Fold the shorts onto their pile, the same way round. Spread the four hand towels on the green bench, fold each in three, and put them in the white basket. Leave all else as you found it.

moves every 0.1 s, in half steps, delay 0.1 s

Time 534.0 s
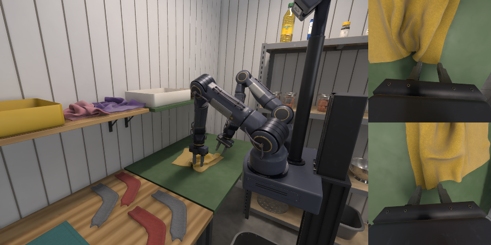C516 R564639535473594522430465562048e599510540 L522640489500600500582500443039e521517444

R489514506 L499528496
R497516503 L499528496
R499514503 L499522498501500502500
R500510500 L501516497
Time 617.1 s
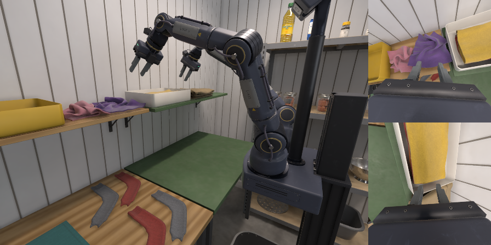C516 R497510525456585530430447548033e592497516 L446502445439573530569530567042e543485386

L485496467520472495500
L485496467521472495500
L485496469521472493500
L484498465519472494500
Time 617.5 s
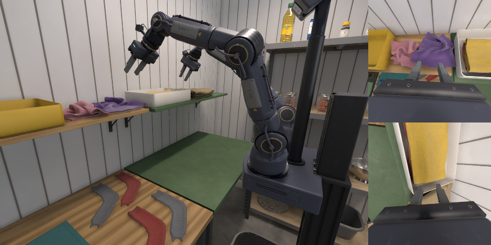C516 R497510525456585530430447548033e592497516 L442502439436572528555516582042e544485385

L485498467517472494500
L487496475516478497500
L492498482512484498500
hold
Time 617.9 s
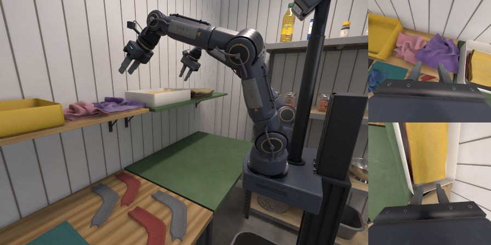C516 R497510525456585530430447548033e592497516 L438502432434571525537501593042e544485385

L503498497
L504496501500500500500
hold
hold
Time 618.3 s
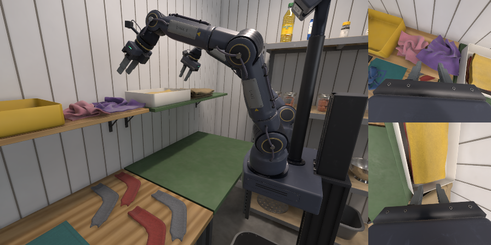C516 R497510525456585530430447548033e592497516 L437502431434571525535500594042e544485385

R515498489501500502500 L496510508500502500505e486508496
R527498474503498503503 L489526518500506500513
R535498454504498507500 L480544528500510500500
R537500441505498509504e544478511 L474552536500514500521
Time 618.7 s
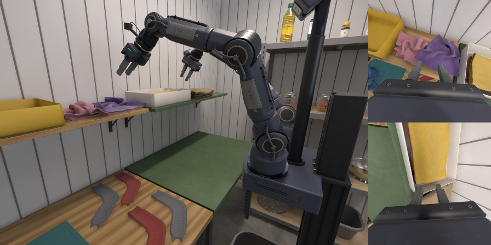C516 R499510523455584531430446547033e595495517 L436505433434571526536500593042e542486384

R533500430505496509500e534482501 L472558537500516500500
R525500424505496509500e523484492 L472558537500516500504
R516502421505496509500 L475552534499514503500
R509504419505494509500 L479548532501512502503
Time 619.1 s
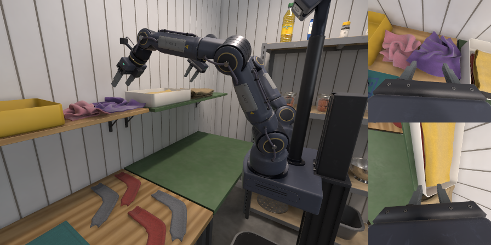C516 R506511507449579533434439543037e604490517 L429518441438571534547500588068e533491386

R499510422504492507500 L482544527500508500500
R493514422504492507503 L483538525500508500500
R486518422503492508500 L485534524
R483518425503494508504 L487532519501506502504
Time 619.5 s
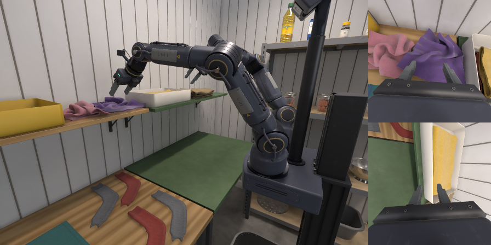C516 R505513492443575533435434538037e603489513 L425526446440571537553500585071e529494388

R480518429505494509500 L491528518501508502500
R477522425505492509505e463512470 L492530515500508500500
R474522429505492509500 L493526511500506500500
R471526432503494508506 L495528510500506500500
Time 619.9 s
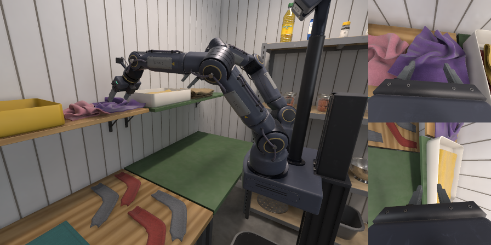C516 R499518475437570533437429532037e595490505 L421534450442571540557500582075e524498389

R467526433503494508500 L496526508
R466528438503494509500 L497524505500504500500
R473524450503494508500 L499516504
R482520464502494506500 L503510503500504500500
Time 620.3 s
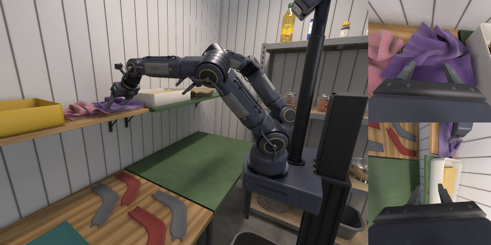C516 R492524461432566531440425527043e588493497 L420540451443571542560500580075e522500389

R492510484
hold
L503496501
hold
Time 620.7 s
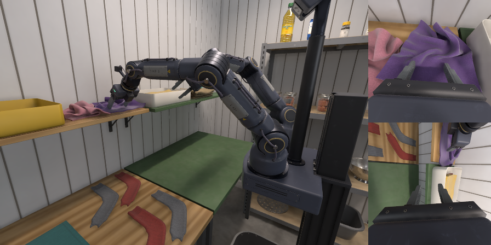C516 R490526458430564531441424526043e586494496 L420541452444571543561500579075e522500388

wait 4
R503498501
hold
hold
hold
L504498501
L504500501
L504502501
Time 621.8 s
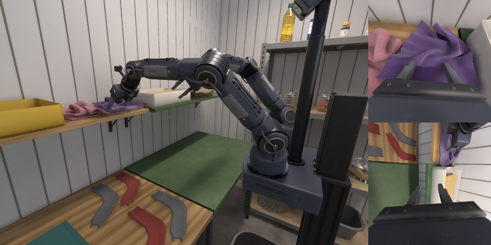C516 R490526458430565530441424526043e586494496 L420541452444571543561500579075e522500388

L504504499
L502502499
L503502501
L503504501
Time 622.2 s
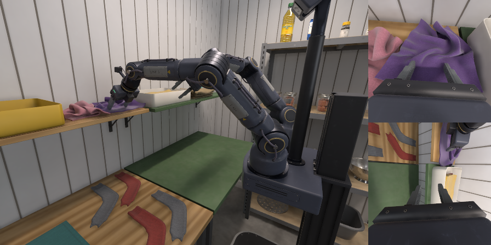C516 R490526458430565530441424526043e586494496 L420542452444571543561500579075e521500388

L504504501
hold
hold
hold
hold
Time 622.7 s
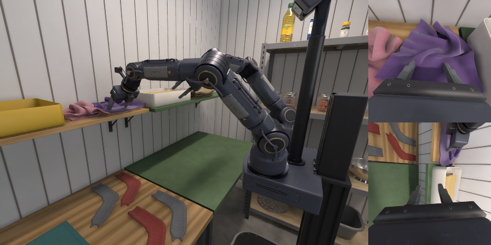C516 R490526458430565530441424526043e586494496 L420542452444570543561500579074e522500388

L506504498
L509504497500498500500
L514502491
L520502485497496499500
L523504482
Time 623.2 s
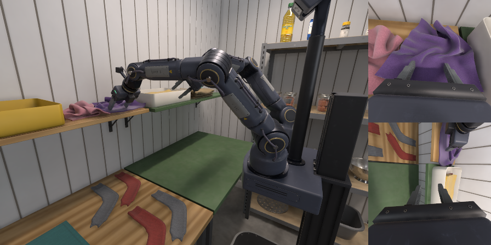C516 R490526458430565530441424526043e586494496 L421542451443570543560500580075e523499387

L523502482499496498500
L523502482499496498500
L522502484
L524502483500496500500
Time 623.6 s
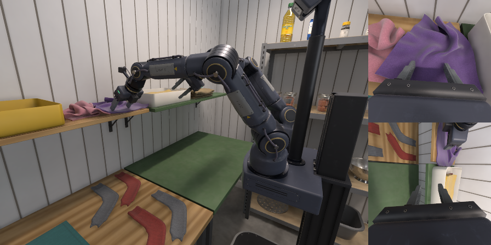C516 R490526458430565530441424526043e586494496 L425542447442570541558500582075e527496385

L523502482
L523502482497496499500
L523504482497496499500
L523502482499496498500
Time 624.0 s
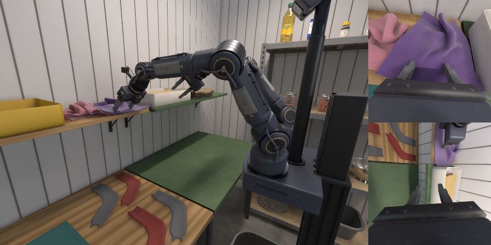C516 R490526458430565530441424526043e586494496 L429542444441570539556500583075e532493383

L523502482499496498500
L523502482
L523502482499496498500
L522502484
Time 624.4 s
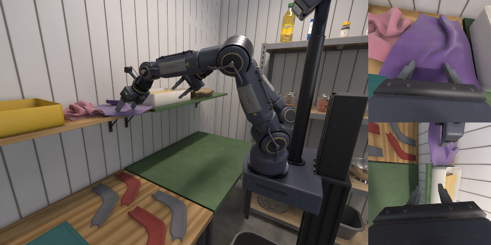C516 R490526458430565530441424526043e586494496 L433542440440570538554500584075e536490381

L516502486
L512502492498498501500
hold
hold
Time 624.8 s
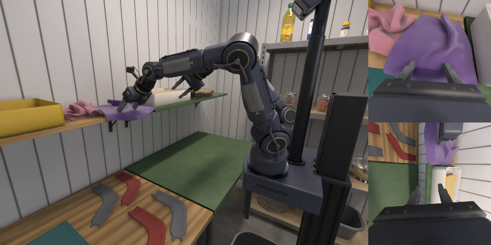C516 R490526458430565530441424526043e586494496 L435542438439570537552500585075e540488380

L504502501499500498500
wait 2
L512504492499496498500
R500500500501500502503 L522500484497494499500
R486508490 L527482474491504503500
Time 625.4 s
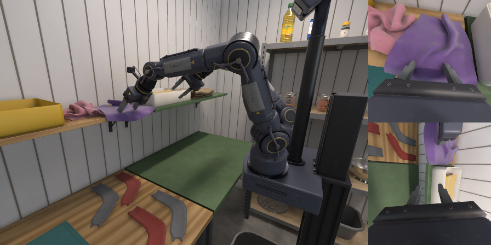C516 R490526458430564530441424526043e586494496 L436542437439570536550500586075e541488380

R470516481 L526462470484516510497
R467518477 L520460472482522515509
R478512484e473522482 L514476480480524515507
R484510491 L509484482479524513500
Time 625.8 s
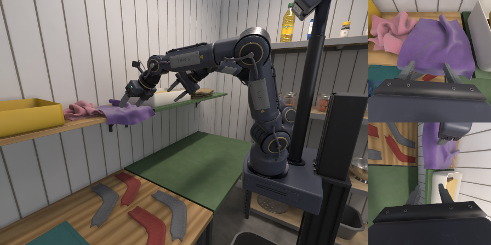C516 R483529454430564531441423525046e581498491 L441536431437570535561515578071e548485378

R487510492 L506488481479524513500
R486510490 L502490476479524513496
R488508489500500500503 L502492474479522513495
R486510490 L501490472478522516500
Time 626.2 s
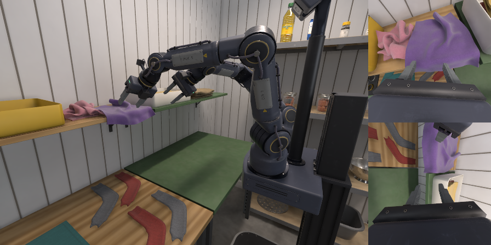C516 R480532452430564531441423526046e578501488 L441534426437569535571532563067e551484377

R487510492 L501492472478524516500
R489510493 L501492472479524513500
R489510493 L499492471479524513495
R489510493 L499494473477524514500
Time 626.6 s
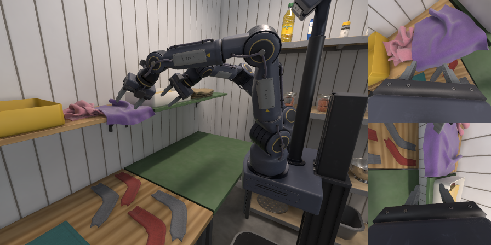C516 R477534451430564531441423526049e576503486 L440533421436568536575546546062e552484376

R490510495 L500496475477524514500
R493510498 L501498477479522513500
R494510500 L501500477478522516497
R494510500 L501504477478524516500
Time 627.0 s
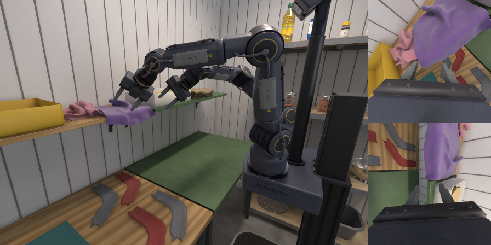C516 R474536450430564531441423526049e574505484 L440533416435567536576560525059e553484375

R493512498 L501508478477524514500
R493510498 L501514478477522514500
R493510498501500502503 L501516478480522515496
R496510499 L501518477478522516500
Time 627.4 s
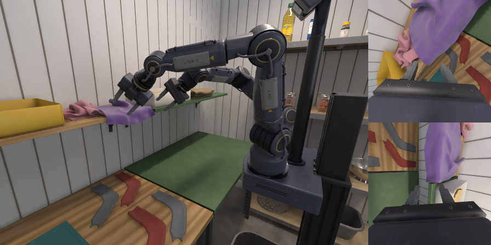C516 R472539449430564531441423526049e573507483 L439535411434566536572570502055e554484374

R496512499 L499520479477522514500
R496512501 L500524481477524514500
R497510503 L500524481479522513497
R499508503 L501520483483518512500
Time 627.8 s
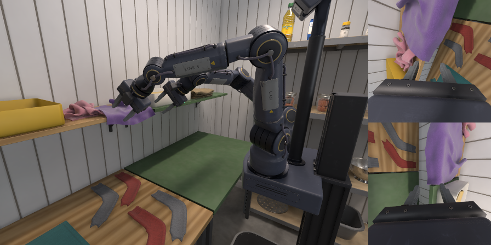C516 R470542449429564531442423525052e571509482 L438541406434565537561575477052e553485372

R501506502 L501514489487514511500
L503506495
L504500499
hold
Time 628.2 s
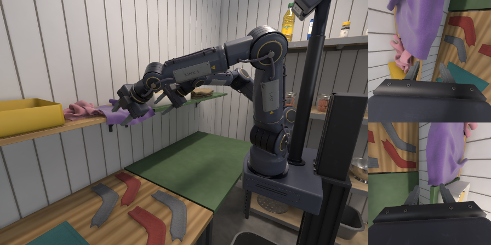C516 R470543449429564531442423525052e571509482 L438543404433564537556577469052e553486371

hold
R499502503501500504503 L499502503501502504504
R493508504503500509511 L491506505504504507510
R485516507507502515500 L484510510508508512500
R481518506508504518518 L479510511510510518516
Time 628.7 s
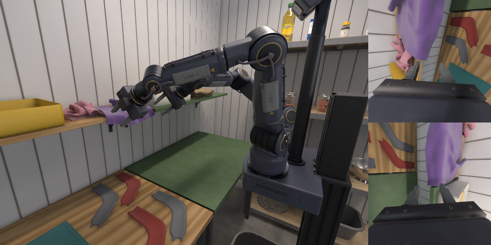C516 R468544450427560532445420524052e571509482 L436544405432561540553579469052e552487370

R479516507509504520500 L479510511511510520500
R480512509509502520500 L477506514513510519500
R479508511509502520500e489516493 L477504518512508517500e469550445
R475506513509502520500e487520492 L474504522511508515500e465558446
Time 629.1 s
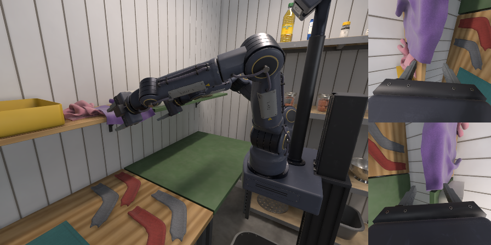C516 R463548452420547538457412520070e570511480 L431546408428548550540587473068e547493362

R473506515508502518500e486522490 L474504522509508514500e463560453
R474502517508502516500 L472502522508506512503e462558462
R474500517 L474498522507502508500e465540484
R475498515 L476498523
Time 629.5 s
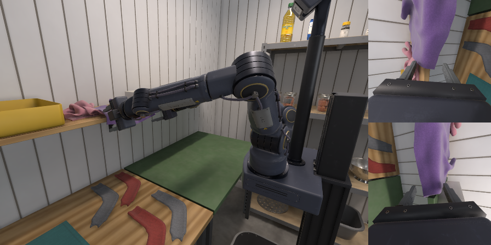C516 R457549455416535541468406515070e568515479 L424548412427539556531592477068e540504352

R480498515 L481498519
R487498511 L486498515
R496498506 L494498506
hold
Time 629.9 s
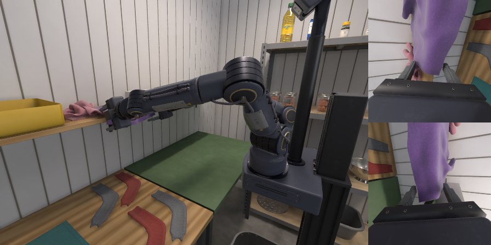C516 R452549457416535541469406515070e566518478 L420548416426537556530593478071e535507354

hold
hold
hold
R503498501
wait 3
R506494500501502502491 L506492500498502501487
R506492498501502502485 L506490500498502501480
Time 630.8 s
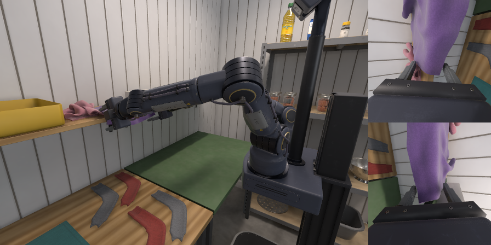C516 R452549457416535541469406515070e566518478 L420548416426537556530593478071e534507354

R508490497 L508490499
R508492497500500500477 L508492497500500500473
R513492496 L511494494
R519492494501500502468 L515494493500500500490
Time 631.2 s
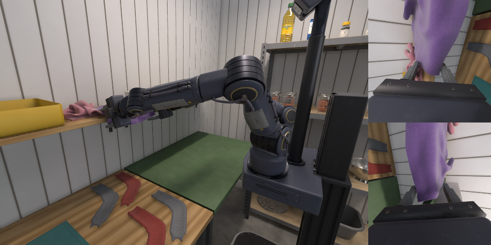C516 R453548457416534542469406515070e566518478 L421546415427538556530593477049e535506354

R521492493 L518494492500500500490
R521492493500500500471 L516492492501500502490
R519492494 L516494490
R517492494500500500490 L516492490500500500492
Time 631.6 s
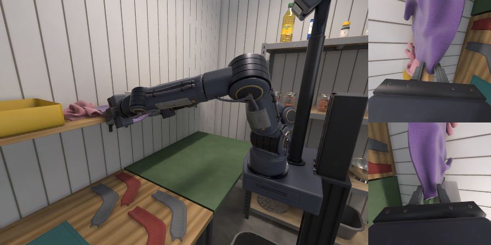C516 R456547455416534542470406515031e567515478 L423546414427538556530593477030e538506353

R515490495500500500490 L514492491
R513492496500500500503 L513492496
R511494496 L509494497
L508494497
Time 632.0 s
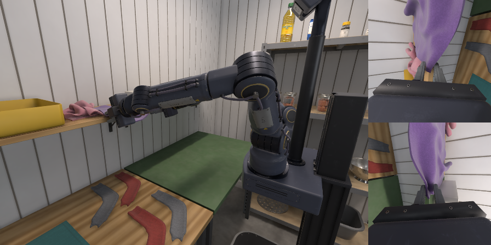C516 R459545454416534542470406515020e569513478 L425544412426538556530593477022e540504352

R506496500
L504496501501500502503
L504498501
L504498499500500500500
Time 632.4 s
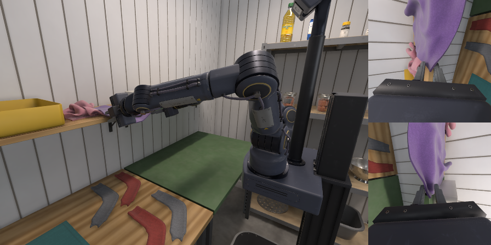C516 R459545454416534542470406515024e569512478 L426544412426538556529593477022e541504352

hold
L503496501500500500497
hold
L504498501
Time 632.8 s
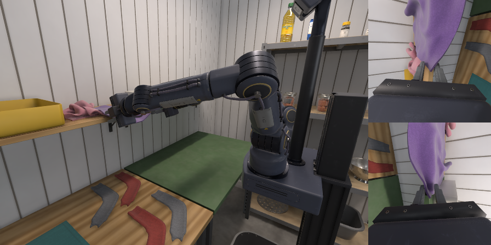C516 R459545454416534542470406515024e569512478 L426544412426538556530593477025e541504351

hold
hold
hold
R504498501500500500485 L503498501500500500490
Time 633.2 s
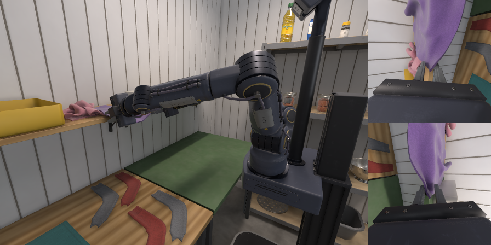C516 R459545454416534542470406515024e569512478 L426544412426538556530593477022e541504351

L503498501500500500490
L504496501500500500497
R503498501
hold
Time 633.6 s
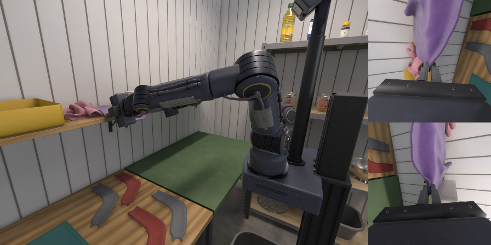C516 R459545454416534542470406515008e569512478 L426544412427538556530593477007e541504351

hold
R504498501500500500495 L503498501500500500495
hold
hold
hold
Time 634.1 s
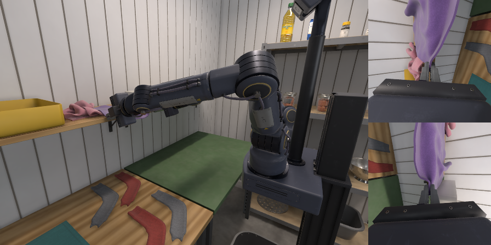C516 R459545454416534542470406515004e569512478 L426544412427538556530593477003e541504352

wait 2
R504490501498498501500 L504490499496500495500
R504476501497494499500 L506478494490498489500
R507454502497490497500 L511456490485496482500
R509434503496488495500 L517436488482496477500
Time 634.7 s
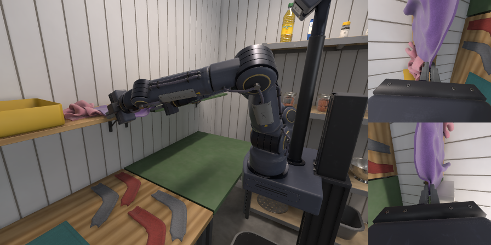C516 R459542454415535540468406515004e570511479 L426542411428544554535590473003e542501355

R513420502498488494500e517476524 L520422485481496475500
R516420499499488496500e516478522 L522422484481496475500
R521420495499490498500 L524422483483498476500
R529418492499490498500 L527420485485500480500
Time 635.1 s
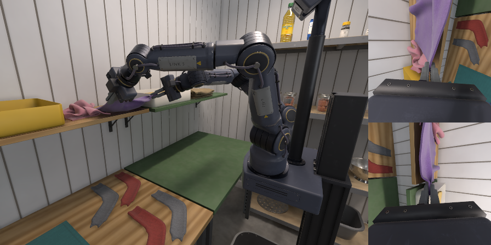C516 R462527454413538532464408513004e573506484 L430526408437563545551578463003e545491367

R534422488499490498500 L529422486485500482500
R537422490499492498500 L530422488488500483500
R537420492499494496500 L531422485491500486500
R539422491499494496500 L533424485492500490500
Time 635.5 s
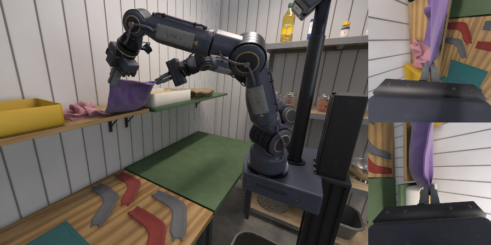C516 R468510451412540526462408511004e579499486 L435510405445574539560567457003e542490372

R543422490 L537424485
R546422493500498500500e519484494 L542422486
R549424494500498500500 L544424487501500502500
R549428494499498498500 L545428489
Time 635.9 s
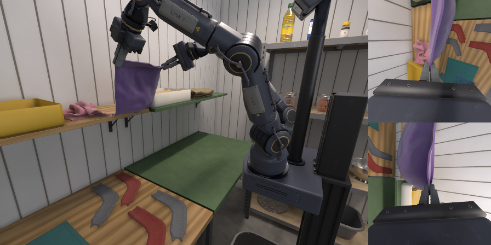C516 R477493449412542522460409511004e585494485 L444492401448577537563564456003e541490375

R552426497 L548430492501502502500
R554430503499500498500 L551432495501502504500
R557432512501502496500 L552434504501500504500
R560436520501504496500 L554436511501500504500
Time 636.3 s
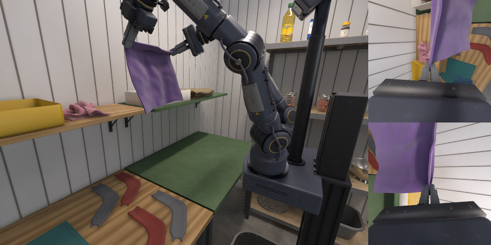C516 R488479449412543521458410511004e591490483 L454478401447575539561566456003e542488378

R564440527499506496500 L557442519501500504500
R565446531499506496500 L559448524501500504500
R555458530501506496500 L553458524501500504500
R541470526501504496500 L538472519
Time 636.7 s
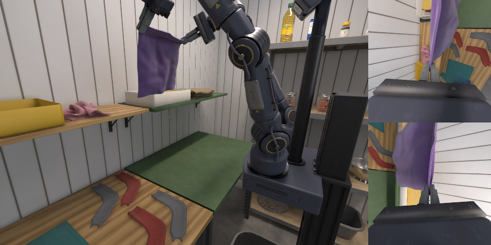C516 R498468453414546522456411512004e596487483 L464468405445574540560568457003e546485380

R522486516 L518488511
R510494509
hold
hold
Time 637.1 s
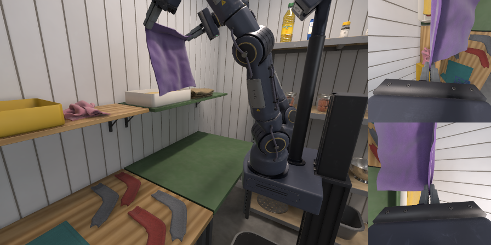C516 R502466455415547522455412512004e598485484 L468466407445573540560568457003e548484380

hold
hold
hold
hold
